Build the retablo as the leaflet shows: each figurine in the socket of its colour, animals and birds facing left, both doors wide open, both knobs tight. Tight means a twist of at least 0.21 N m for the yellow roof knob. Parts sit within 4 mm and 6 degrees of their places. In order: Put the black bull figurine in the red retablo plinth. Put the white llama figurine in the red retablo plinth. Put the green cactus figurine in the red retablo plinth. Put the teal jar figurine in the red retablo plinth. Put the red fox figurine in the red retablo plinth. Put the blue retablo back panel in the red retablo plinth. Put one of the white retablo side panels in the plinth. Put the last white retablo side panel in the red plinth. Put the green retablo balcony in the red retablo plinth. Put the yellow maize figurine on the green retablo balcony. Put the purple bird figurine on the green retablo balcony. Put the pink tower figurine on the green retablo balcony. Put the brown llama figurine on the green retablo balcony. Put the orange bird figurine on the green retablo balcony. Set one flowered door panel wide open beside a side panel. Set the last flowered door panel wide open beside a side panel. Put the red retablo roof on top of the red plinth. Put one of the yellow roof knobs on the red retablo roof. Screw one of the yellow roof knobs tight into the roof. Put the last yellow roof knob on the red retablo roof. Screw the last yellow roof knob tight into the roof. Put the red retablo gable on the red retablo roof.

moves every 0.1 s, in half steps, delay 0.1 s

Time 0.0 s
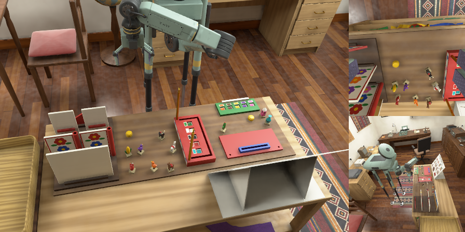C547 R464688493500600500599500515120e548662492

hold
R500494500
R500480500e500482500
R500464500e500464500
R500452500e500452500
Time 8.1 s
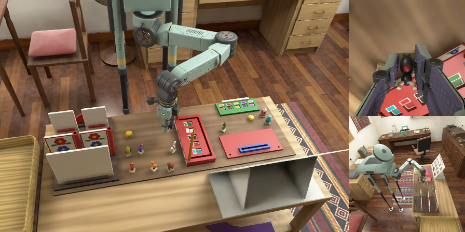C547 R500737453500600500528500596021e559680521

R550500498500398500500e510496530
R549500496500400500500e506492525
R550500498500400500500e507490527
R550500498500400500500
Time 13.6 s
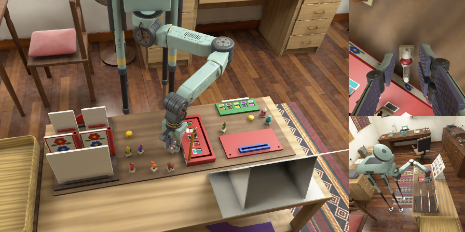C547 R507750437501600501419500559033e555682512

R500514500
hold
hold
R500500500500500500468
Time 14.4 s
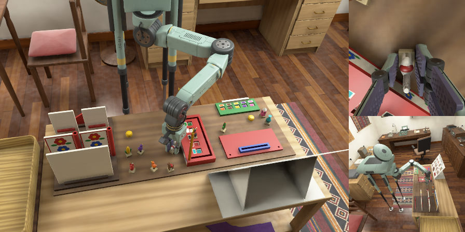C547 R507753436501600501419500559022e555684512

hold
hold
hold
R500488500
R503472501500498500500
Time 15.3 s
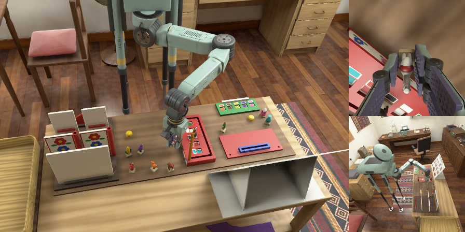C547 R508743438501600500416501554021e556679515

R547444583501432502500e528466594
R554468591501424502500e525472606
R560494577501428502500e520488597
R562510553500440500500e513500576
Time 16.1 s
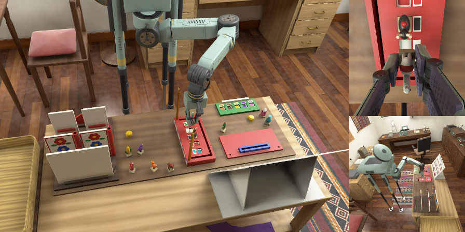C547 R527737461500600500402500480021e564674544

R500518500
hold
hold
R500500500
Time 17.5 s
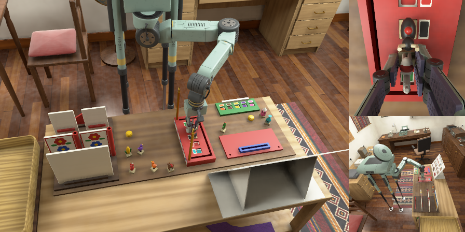C547 R527746461500600500402500478021e564678543

hold
R500506500
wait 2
R500502500502500499514
R500496500500500500511
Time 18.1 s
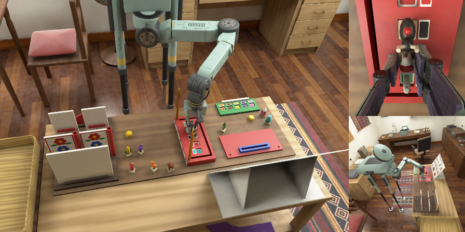C547 R527746461500600500402500478021e564679543

R500484500500500500500
R500466500
R502442499
R504426501500502500500
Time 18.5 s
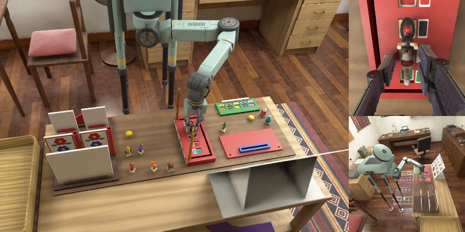C547 R527743461500600500402500478033e564677544

R516432503500510500500
R536450507500520500500
R567476511500538500500
R594492515502554499500
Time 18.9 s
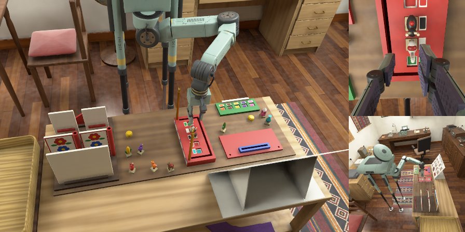C547 R531730462500600500401500485033e564671546

R609500518502564499500
R614504519500568500500
R599516517500560500500
R574530513500544500500
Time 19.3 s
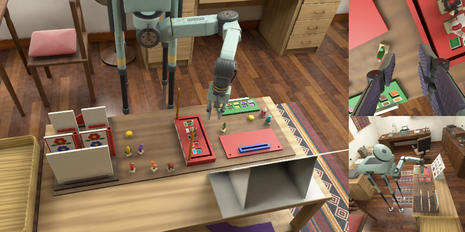C547 R552729465500600500404500528033e564675555

R545536508499526498500
R520534504499514498500
R506522500
hold
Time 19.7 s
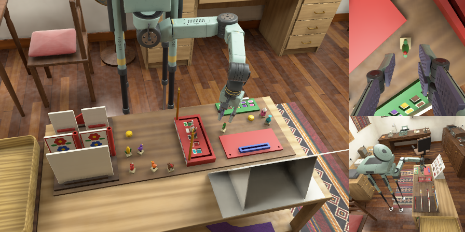C547 R563735467500600500413500549033e565679558

hold
hold
R499524498
R499548496502500499500
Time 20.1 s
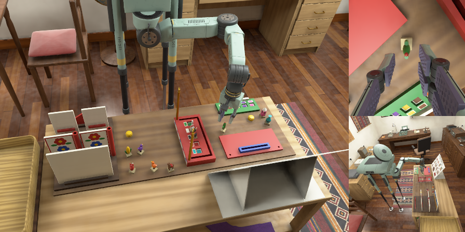C547 R564738467500600500413500549033e565681557

R499560498
R499556498
R500546500
R500534500e501522502
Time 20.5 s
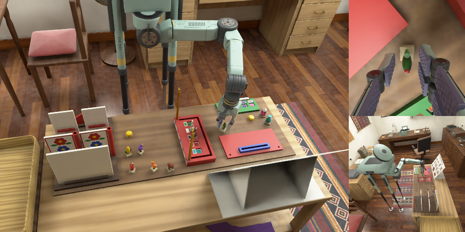C547 R563749466500600501413500550033e565685556

R500522500e501518502
R498512501
R500504500
hold
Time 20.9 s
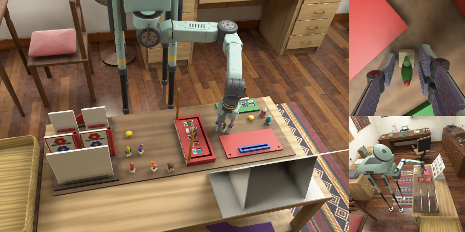C547 R563753467500600501413500550033e565688557

hold
R500500500500500500468
hold
hold
hold
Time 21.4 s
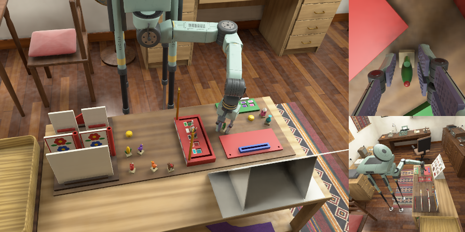C547 R563753467500600501413500550027e565688556

hold
hold
hold
hold
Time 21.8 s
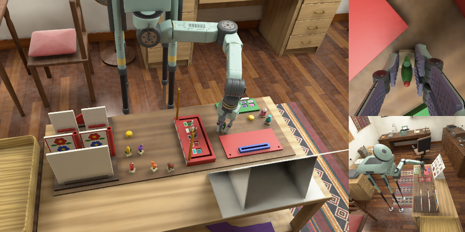C547 R563753467500600501413500549021e565688556

R498486501
R494468502500496500500
R480438503499488498500
R457416504500476500500
R426410506500460500500
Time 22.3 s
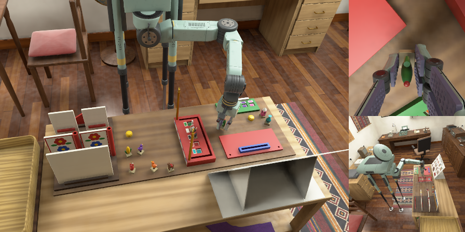C547 R562746467501600500411500546021e565685557

R403422507500446500500
R389448510500438500500
R385472509501436502500
R396496510501442502500
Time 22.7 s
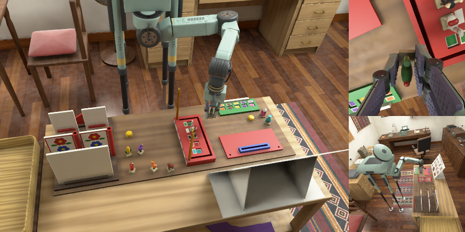C547 R543730468502600500401502513021e564674556

R418512507501454502500
R451536504501472502500
R475556502499486503500e504528492
R492556503e504534501
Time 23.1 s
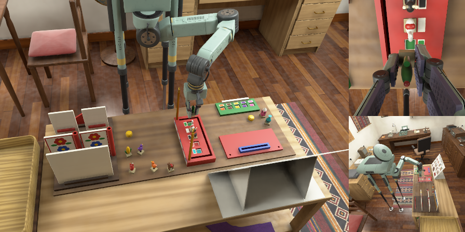C547 R526734470501600501402501479021e564673551

R498542501e504528501
R502520499
R500508500
hold
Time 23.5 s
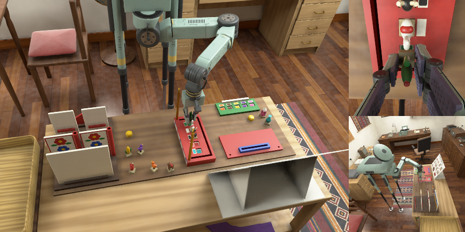C547 R525741470500600500403500478021e565677551

hold
R500500500
R500504500
R500510500
R500512500502502499500
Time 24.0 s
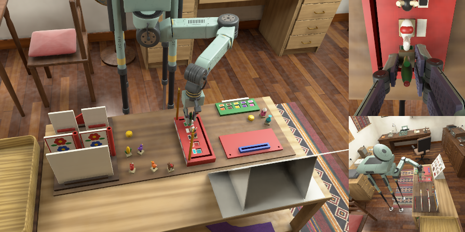C547 R525742470500600500402500478021e565677551

R502512499
R502512499
R500512500
R500512500
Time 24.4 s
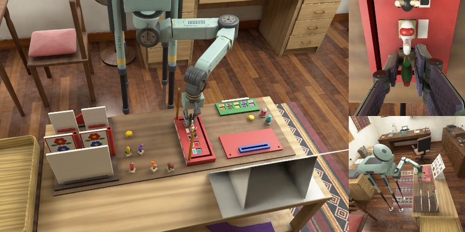C547 R525745470501600501402501479021e565678551

R500512500
R500510500
hold
hold
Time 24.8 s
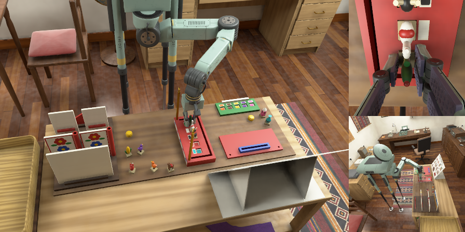C547 R525746470500600501402501479021e565679551

R500502500500500500515
R500496500500500500511
R500482500
R500464500
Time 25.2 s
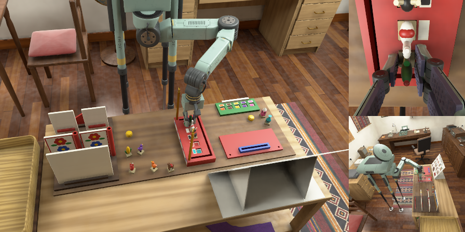C547 R525746470500600500402500479025e565679551

R500438500
R506420498500496500500
R522432501500482500500
R546454504501464502500
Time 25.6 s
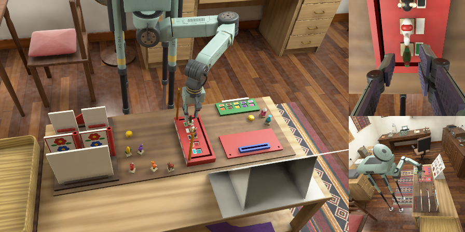C547 R526733470501600500403501477033e564671552

R577478510503438501500
R603494512502416499500
R618500513499404498500
R623500513499400498500e496496537
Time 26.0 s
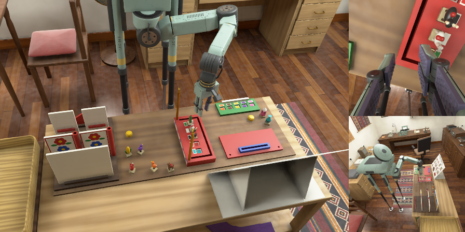C547 R540728472500600501420500440033e563669558

R625500515499398498500
R625502515501396497500
R627500514501396497500
R625500513499398498500
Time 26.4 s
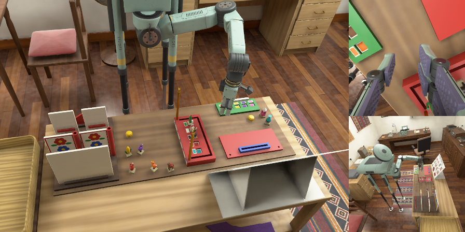C547 R566729474500600501480501402033e562668564

R623500513499400496500
R627498512501398496500
R625500513501400497500
R620502512499402498500
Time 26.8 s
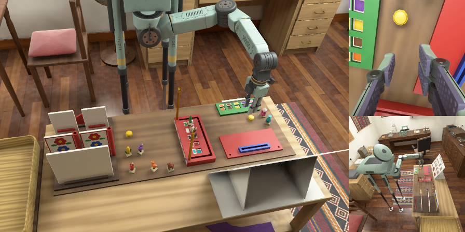C547 R592728477499600501552501415033e562666562

R603516512499414496500
R578530507501434496500
R550540504501460497500
R525538500499482498500
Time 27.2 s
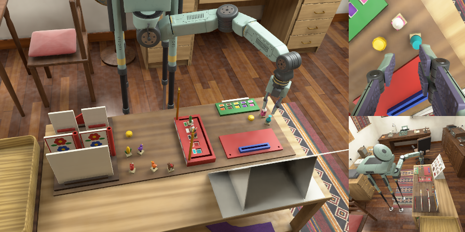C547 R614731480499600501592501461033e563669554

R506524498
hold
R500500500499500498500
hold
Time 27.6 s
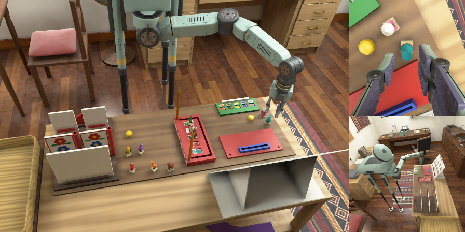C547 R617736480500600501595501468033e564672553

hold
R496514495500504500500
R496526493498508501500
R496532495
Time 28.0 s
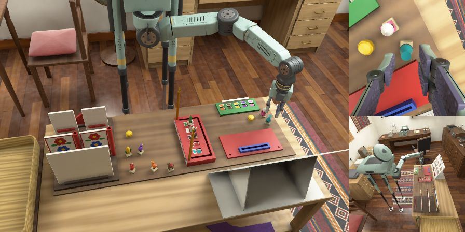C547 R617737480500600500595500468033e564672553

R500532500
R500542500
R499550498
R499548498
